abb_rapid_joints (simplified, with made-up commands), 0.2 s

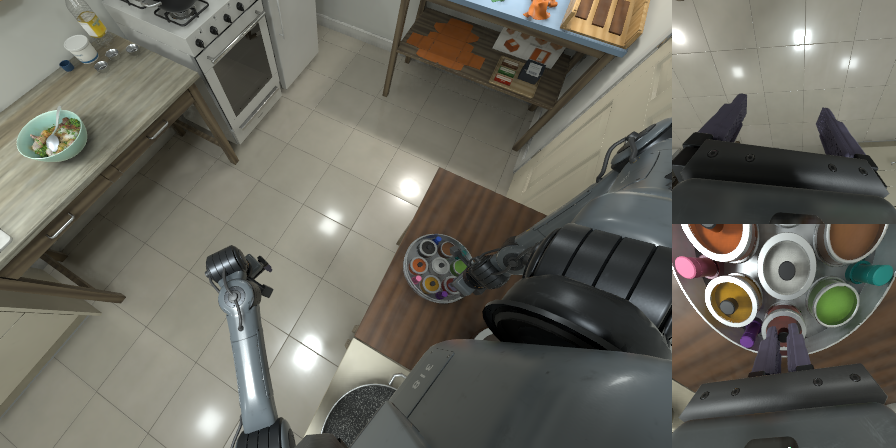R joints -35 79 -56 114 3 -33 -92, 11 -404 62, 0 0 -100, -10 -99 0, 14. L joints 13 -6 -29 82 12 -96 18, 462 33 149, 0 0 -100, 0 100 0, 94. Torso joints 692. Base. Camera 199 -40 939, 25 -26 -93, -72 -69 0
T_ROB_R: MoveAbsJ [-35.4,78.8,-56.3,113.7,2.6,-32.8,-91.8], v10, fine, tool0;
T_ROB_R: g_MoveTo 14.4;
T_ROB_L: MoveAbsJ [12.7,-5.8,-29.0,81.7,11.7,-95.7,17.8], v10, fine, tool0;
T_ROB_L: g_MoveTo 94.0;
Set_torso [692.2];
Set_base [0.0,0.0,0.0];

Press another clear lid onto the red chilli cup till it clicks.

T_ROB_R: MoveAbsJ [-35.4,78.7,-56.3,113.5,2.6,-32.7,-92.0], v10, fine, tool0;
T_ROB_R: g_MoveTo 26.4;
Set_base [0.1,-0.1,0.0];
